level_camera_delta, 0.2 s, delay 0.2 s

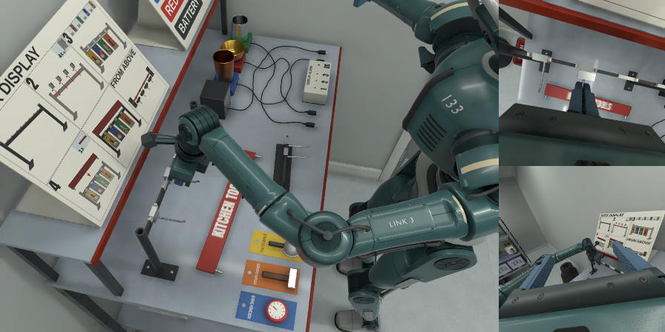R 160 384 687, -75 7 -65, -66 0 76, 110. L -156 732 487, -31 95 6, 20 0 98, 3. Base. Camera 954, 0 81 58, 100 0 0

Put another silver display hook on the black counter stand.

L493509501500501500497 B500500500
